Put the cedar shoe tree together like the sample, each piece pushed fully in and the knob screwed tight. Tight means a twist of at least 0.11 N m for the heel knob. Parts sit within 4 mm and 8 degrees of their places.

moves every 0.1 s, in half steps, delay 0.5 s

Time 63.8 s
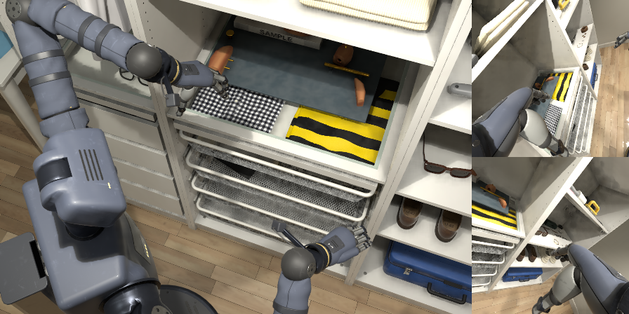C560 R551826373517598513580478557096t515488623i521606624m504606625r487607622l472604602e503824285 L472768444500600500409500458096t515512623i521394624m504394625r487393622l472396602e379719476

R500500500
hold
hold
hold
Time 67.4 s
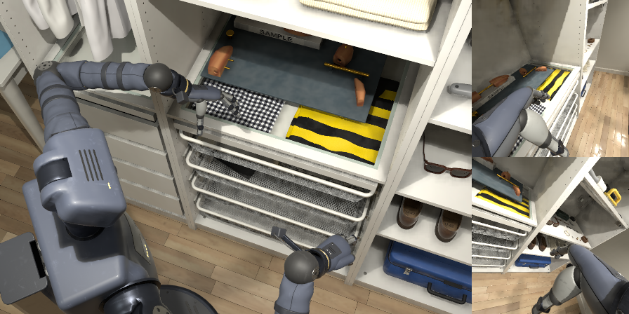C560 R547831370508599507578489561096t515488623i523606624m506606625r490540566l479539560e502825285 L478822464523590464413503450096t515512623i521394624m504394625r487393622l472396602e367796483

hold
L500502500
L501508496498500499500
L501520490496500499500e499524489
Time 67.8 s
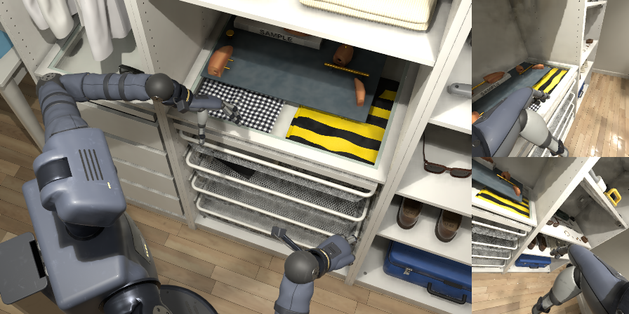C560 R547832370508599506579489561096t515488623i523606624m506606625r490540566l479539560e501825285 L478826462525589462413503450096t515512623i521394624m504394625r487393622l472396602e366800481

L503532482495500496500e500540479
L504544470493500496500e498554468
L507552460491500495500e499564458
L508558448490500493500e500572448
L512560435490502491500e501578436
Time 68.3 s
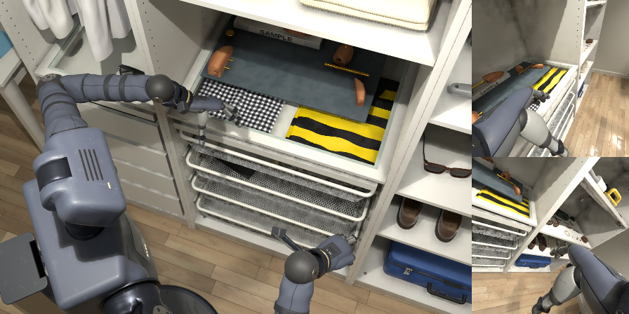C560 R547832370508599506579489561096t515488623i523606624m506606625r490540566l479539560e502825285 L478828461525589461413503450096t515512623i521394624m504394625r487393622l472396602e366802481

L514560421490502491500e504582424
L517554409488502490500e508580413
L520546400487502488500e510576405
L523534394487502486500e511568399
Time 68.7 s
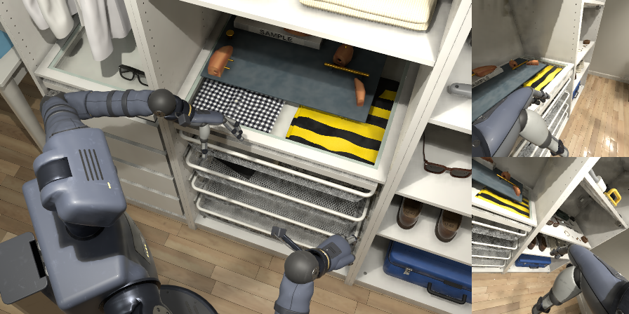C560 R547832370508599506579489561096t515488623i523606624m506606625r490540566l479539560e502825285 L480839452528585455413503450096t515512623i521394624m504394625r487393622l472396602e366815472

L526522391489502487500e516560397
L528508392489502487500e518548397
L528496398490502485500e520538400
L528488408492502485500e517530407
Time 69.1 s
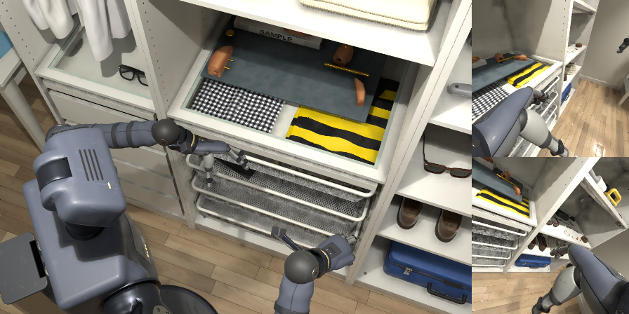C560 R547831370508599506579489561096t515488623i523606624m506606625r490540566l479539560e502825285 L483850433533578448413505452096t515512623i521394624m504394625r487393622l472396602e367832454

L524482420493500488500e519522418
L521478433492500490500e515514430
L516478448494500490500e513510445
L512484466498500493500
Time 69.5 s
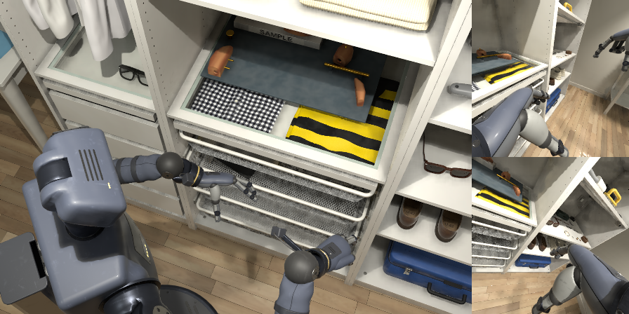C560 R547831370508599506579489561096t515488623i523606624m506606625r490540566l479539560e502825285 L489852410540570441413510452096t515512623i521394624m504394625r487393622l472396602e371843432

L507490481499500496500
L502496492499500498500
hold
L499500502
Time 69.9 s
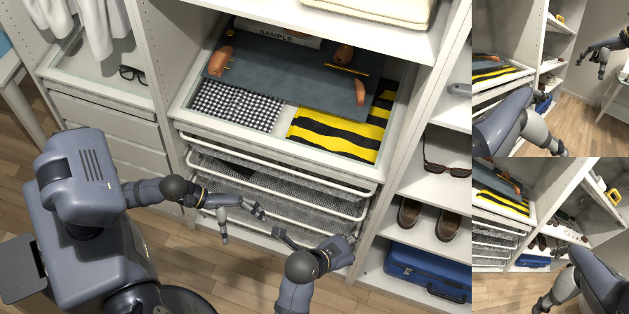C560 R547832370508599506579489561096t515488623i523606624m506606625r490540566l479539560e501825285 L494848395546563438414515452096t515512623i521394624m504394625r487393622l472396602e374847416

hold
hold
hold
hold
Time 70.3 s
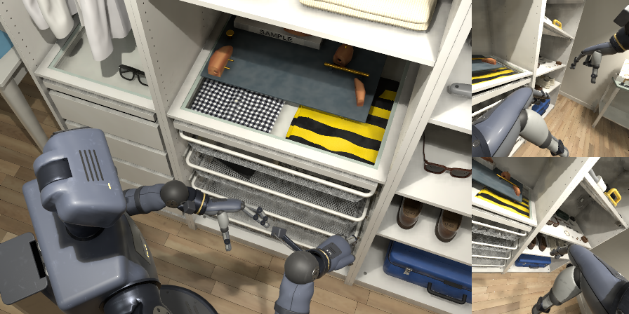C560 R547831370508599507578489561096t515488623i523606624m506606625r490540566l479539560e502825285 L495847392547562437414517452096t515512623i521394624m504394625r487393622l472396602e375847414

Li501500500r500508501l500501501
Li502500500m501500500r500538496l502520507
Lm502500500r502562471l505552498
Li502500500r502552451l507562471
Lr503524452l505539452
Ll502512464
Ll500499484
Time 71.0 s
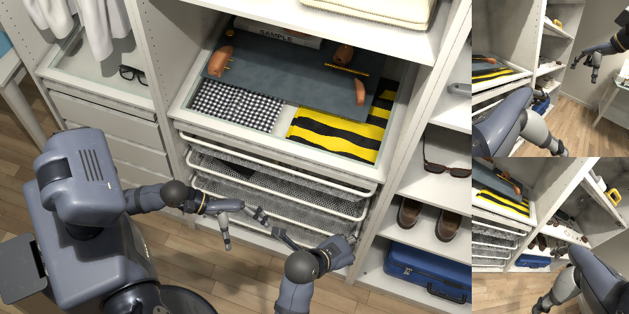C560 R547831370508599507579489561096t515488623i523606624m506606625r490540566l479539560e502825285 L495847392547562437414517452096t515512623i522395624m504394625r487408623l472402605e375847414

hold
Lr500500499l500499497 B501500503
B505500510
B511500521
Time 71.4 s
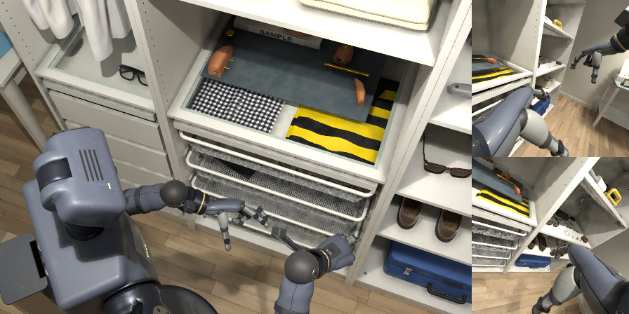C560 R547832370508599507579489561096t515488623i523606624m506606625r490540566l479539560e502825285 L495847392547562437414517452096t515512623i524395624m506394625r490460568l479462565e375847414

B517500532
L503502505 B523501542
R502502507 B528501552
B533502559
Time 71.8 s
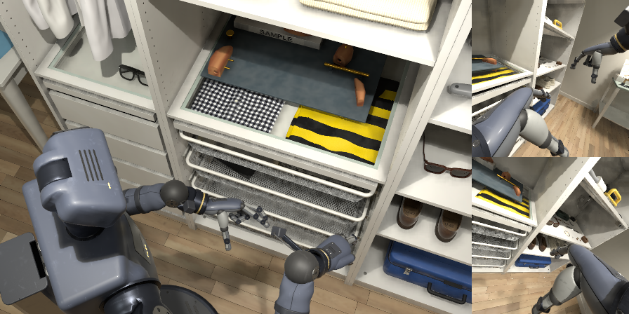C560 R547831371509599507578489562096t515488623i523606624m506606625r490540566l479539560e503825286 L495846393548562438415517451096t515512623i524395624m506394625r490460566l478461560e375847414

B536502566
B539503571
L499500504 B542503576
B544503578
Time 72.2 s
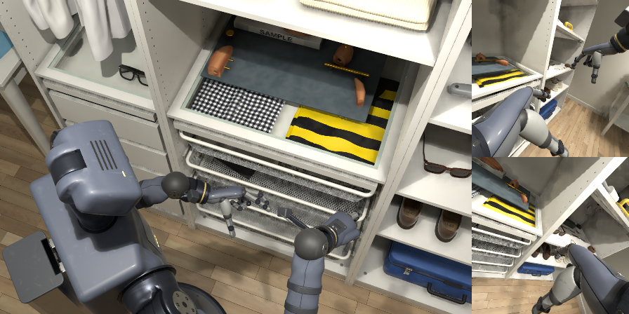C560 R554831396507599508569489572096t515488623i523606624m506606625r490540566l479539560e519825303 L499846411556562445422517439096t515512623i524395624m506394625r490460566l478461560e376847414

B544503580
B544503580
L498500499500498500500 B543503579
B542503575
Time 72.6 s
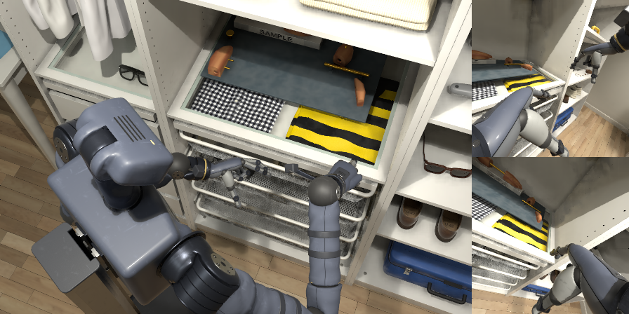C560 R556831431506599509554489584096t515488623i523606624m506606625r490540566l479539560e541825336 L499846434565562457435517426096t515512623i524395624m506394625r490460566l478461560e379847415

L499500498500500500500 B539503571
R498500499 B536503564
B532502556
B527502547
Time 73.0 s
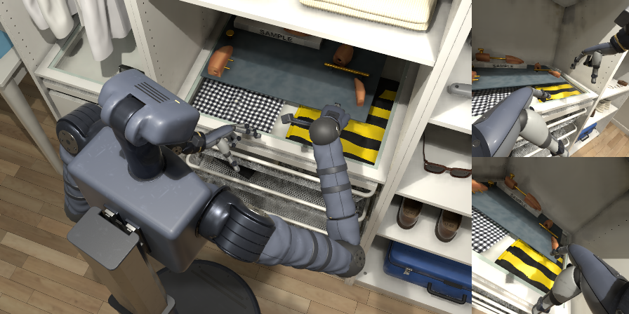C560 R550832474503599510532489594096t515488623i523606624m506606625r490540566l479539560e558825378 L494847464574562474455517412096t515512623i524395624m506394625r490460566l478461560e381847416

B522501539
L501498496 B516501529
R502498494 B510501518
B504501508
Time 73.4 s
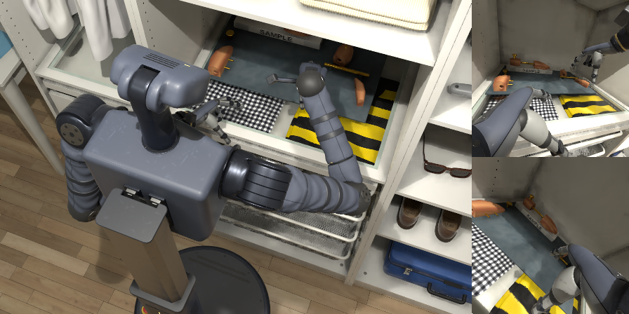C560 R537832508501599510513490599096t515488623i523606624m506606625r490540566l479539560e564825415 L484847487577562489473516405096t515512623i524395624m506394625r490460566l478461560e383847417

L501498496
R501498496
hold
hold
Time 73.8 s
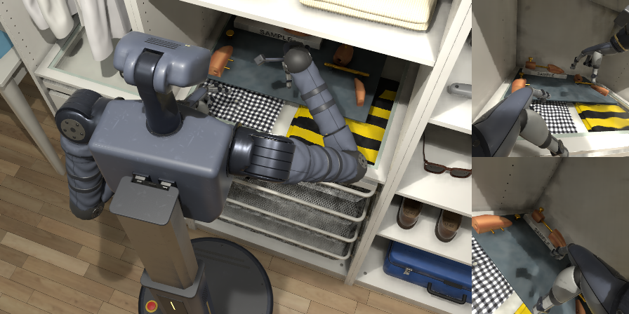C560 R529832522501599510504490599096t515488623i523606624m506606625r490540566l479539560e564825432 L478847497578562496482516403096t515512623i524395624m506394625r490460566l478461560e384847418

R499500502
hold
hold
R521506498499516502500t500503501i500494501m500497500 B500500500
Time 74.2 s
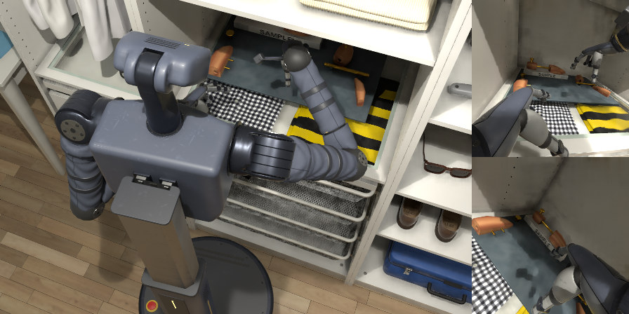C560 R529832522500599511504489599096t515488623i523606624m506606625r490540566l479539560e564825432 L478846496578562496482517403096t515512623i524395624m506394625r490460566l478461560e385847418

R544512498498534501500t500511501i500485501m500488500
R566520495497550503500t500512501i501486501m500488500
R580522495497560503500t500512500i501489500m500488500
R589526494497568503500t500511500i500489500m500488500
